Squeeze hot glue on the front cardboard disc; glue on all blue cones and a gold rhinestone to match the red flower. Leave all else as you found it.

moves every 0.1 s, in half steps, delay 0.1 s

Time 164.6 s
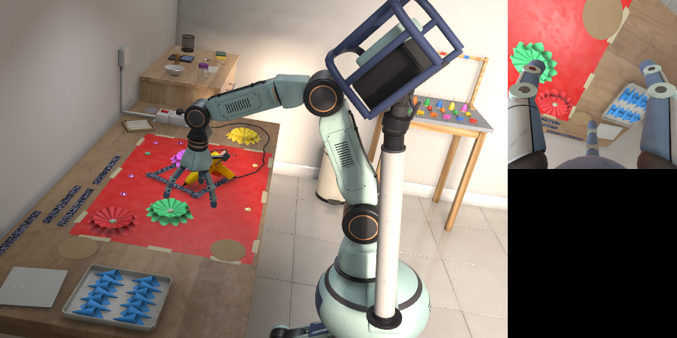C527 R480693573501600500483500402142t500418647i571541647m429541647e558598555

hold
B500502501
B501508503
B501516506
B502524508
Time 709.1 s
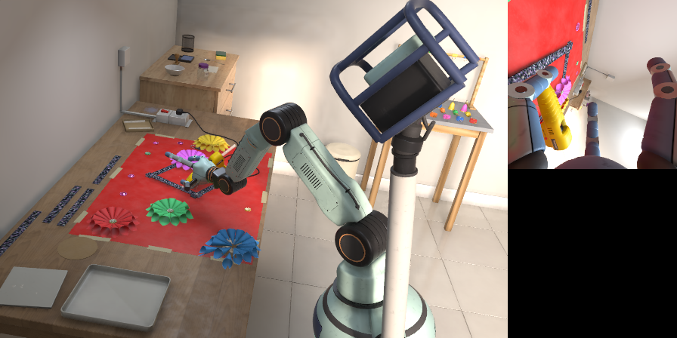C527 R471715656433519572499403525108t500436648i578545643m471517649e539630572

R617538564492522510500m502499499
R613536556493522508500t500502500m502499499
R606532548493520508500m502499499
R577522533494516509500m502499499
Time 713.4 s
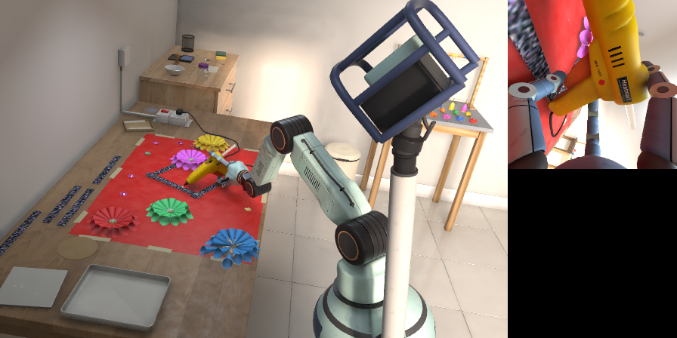C527 R500726689449519584516406531080t500448647i567538647m486509646e547641588

R506388481506492496500
R506382453515478489500
R502394423525464480500
R497420400529454475500i493496502m507493496
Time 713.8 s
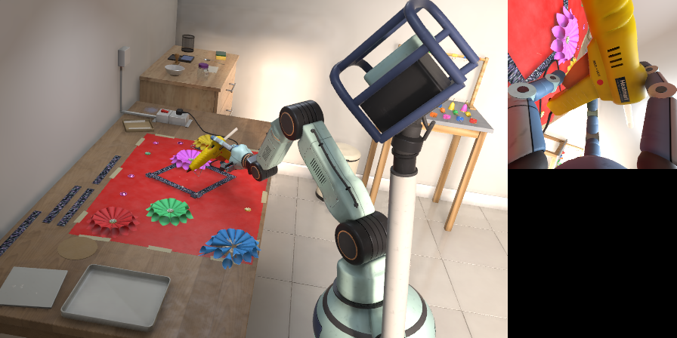C527 R500703681441516579506403524080t500447647i566538648m486508647e554622578

R493444383529446475500
R492466374527444476500
R493480366525444480500
R498490364524444484500m506492496
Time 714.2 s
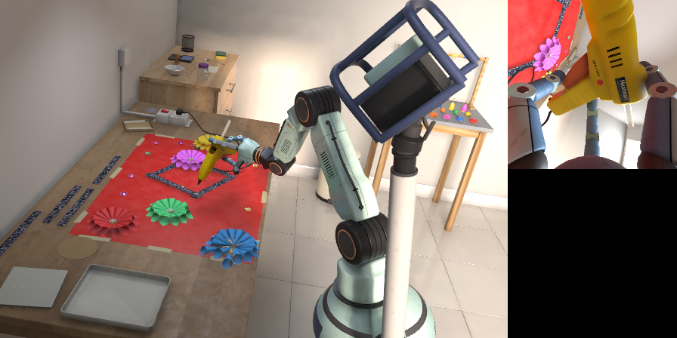C527 R498692654417515554482402500080t500447647i566537647m486508646e561610569

R504494366520446487500
R508496367519448490500
R513496365517448494500
R520494364518448498500i494497502m505493496
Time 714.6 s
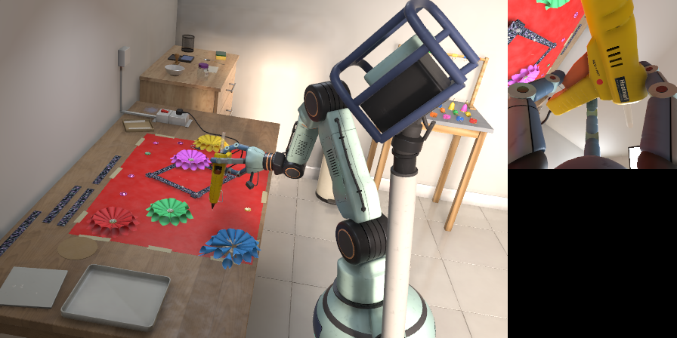C527 R499690624404517522477405476080t500447647i566537648m486507646e564605563

R523494371521448502500
R520510402524458505500
R514528432524470510500
R507542466514482508500
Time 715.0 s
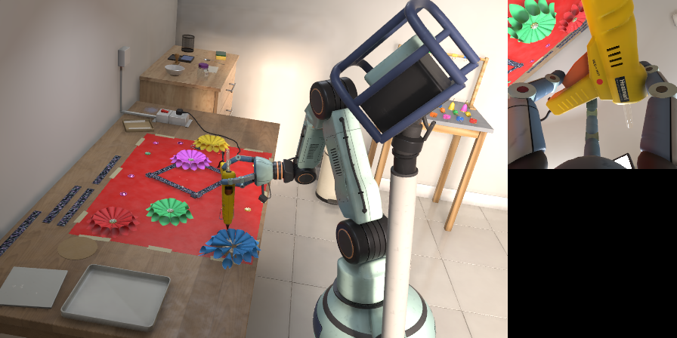C527 R503691599401515494490411455080t500447647i566537648m486507646e565605564

R502544490
R501528498498498499500
hold
hold
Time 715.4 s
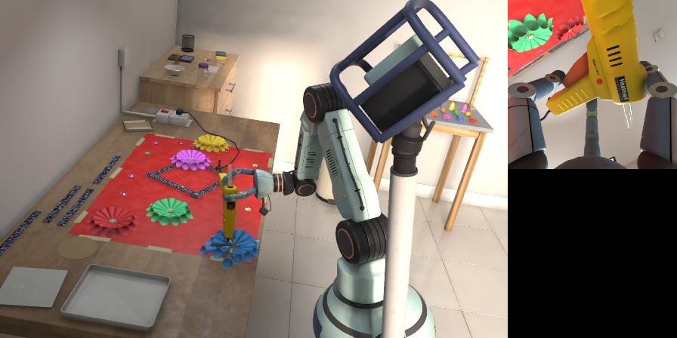C527 R503698596401513489494413452080t500447647i566537648m486507646e563609569

R500500500
hold
Ri494496502m505494497
hold
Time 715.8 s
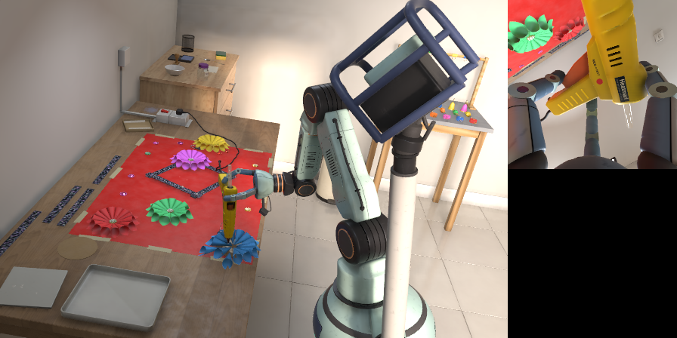C527 R503698596401513489494413452080t500447647i566537648m486507646e563609570

hold
R500502500502500501500
R500508500502502501500
R498510499501502503500
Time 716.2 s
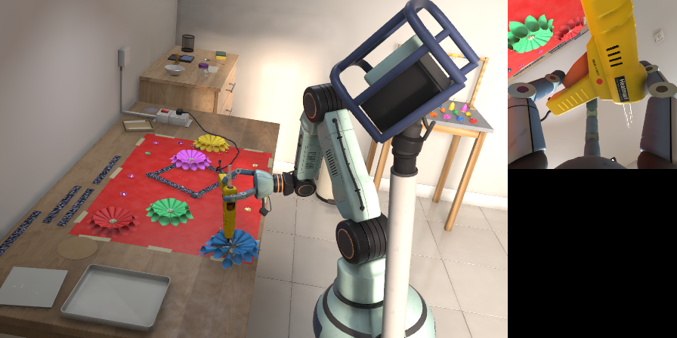C527 R503699596401513489494413451080t500447647i566537647m486507646e563610570

R499508497503502503500
hold
hold
hold
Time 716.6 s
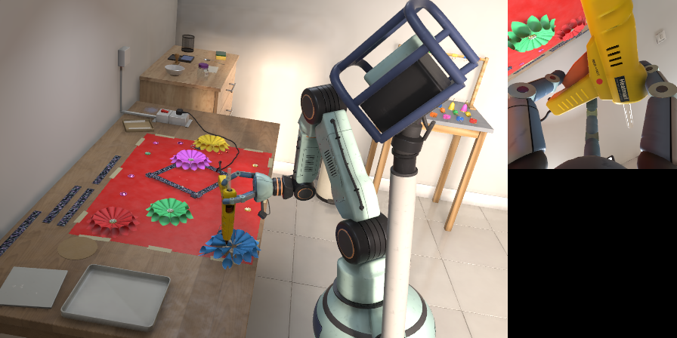C527 R503700596401511491495414450080t500447647i566537647m486507646e562611571

R499500502t500516498i487493503m510491494
R501502503t500520498i483490504m513489492
R501500503t500521497i481489503m515489491
R501498503m514490492
Rt500518497
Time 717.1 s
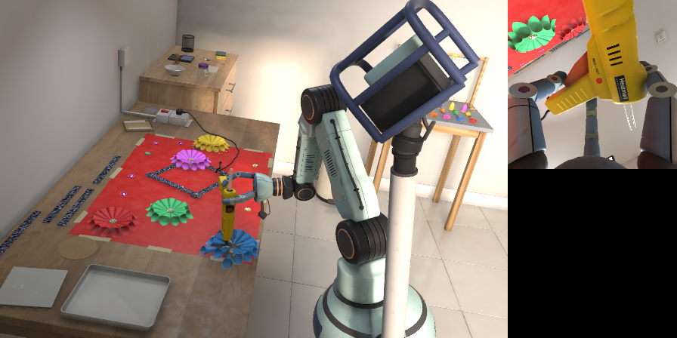C527 R503700597401511491495414450075t500450647i565536648m488505646e562611572

hold
R500500500
hold
Rt500516498i485491503m511491493
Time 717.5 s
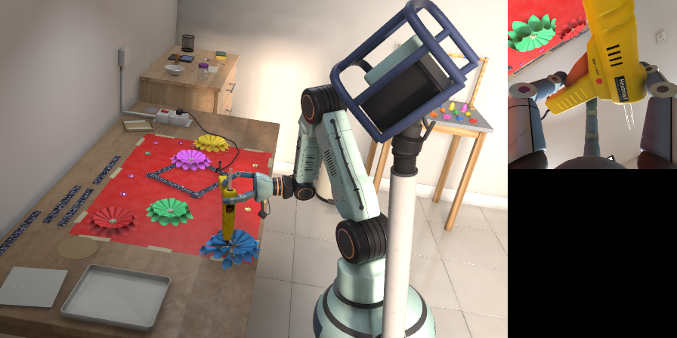C527 R503700597401511491495414450075t500450646i565536647m488505646e562611572

Rt500513499i488493503m509492495
R499500497t500512499i489494503m508493496
Rt500511499i490495503m507494496
R499498497t500511499i491496503
R501498498t500510499i491496502m507495496
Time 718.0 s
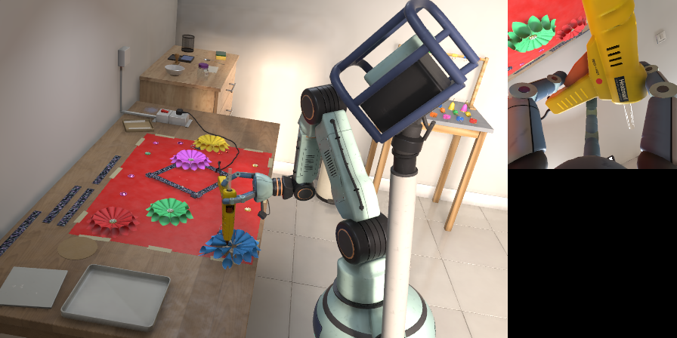C527 R503700597401511491495414450077t500450647i565536647m487506647e562611572

Ri491496502m506495496
hold
Rt500509499i492496502
Rt500513498i488493503m509492494
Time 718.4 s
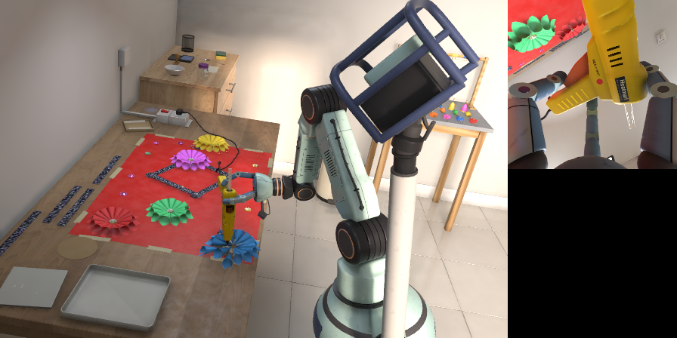C527 R503700596401511491495414450077t500449647i566537647m487507647e562611572

R501500503t500523496i474485504m519486487
R502500505501500503500t500532492i463479502m527482479
R501498507i462479502
R501498507
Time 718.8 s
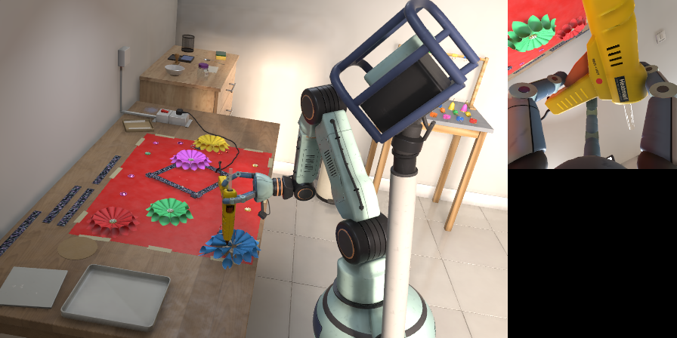C527 R503700597401510491496414449073t500452646i564536647m489505645e562612572

Rm524484481
Ri465479501m523486482
hold
hold
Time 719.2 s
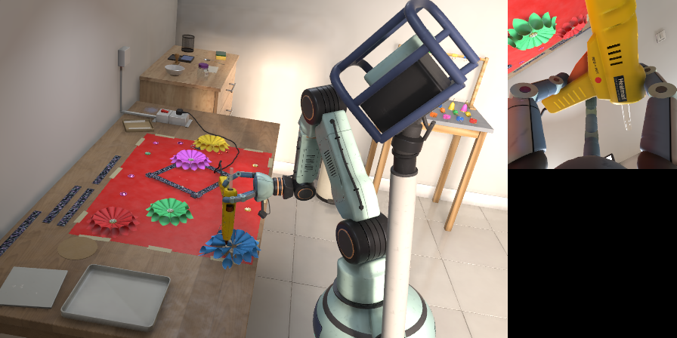C527 R504700598401510491496414449069t500454646i562535648m490503645e562612573

hold
R500500496t500520496i475483502m517491489
R499500493t500516498i482487503m512493493
R499500493t500513499i486490503m508495496
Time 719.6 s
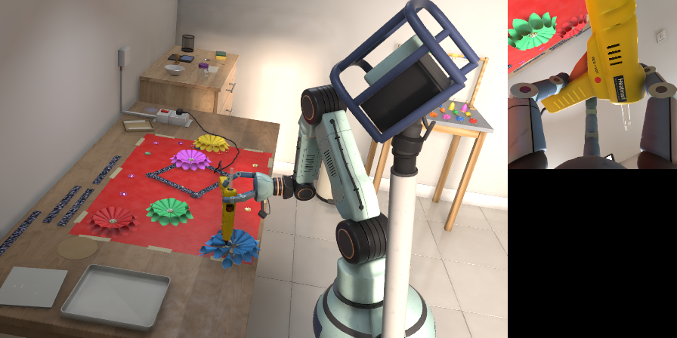C527 R504700597401510491496414449069t500454646i562535648m491504645e562612572

R500498496t500511499i488492503m506495496
R500498496t500511498i490494502m505494496
Rt500511498i491495502m505493496
Rt500511499m504494497
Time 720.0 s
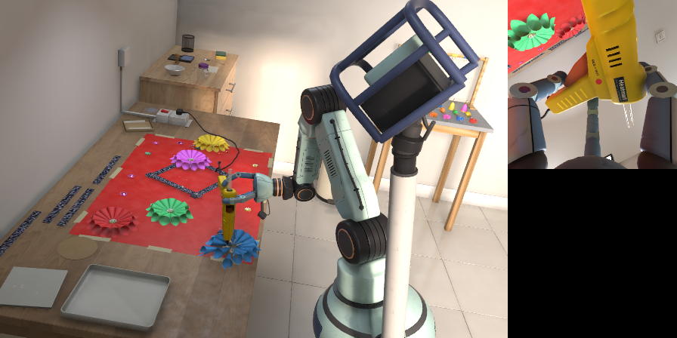C527 R503700596401510491496414449075t500450647i564536647m490507646e562612572

Rt500511499i492496502
Rt500510499i493496502m503494497
Rt500515499i489494503m506492496
R501500503499502502500t500525496i475485504m516486488
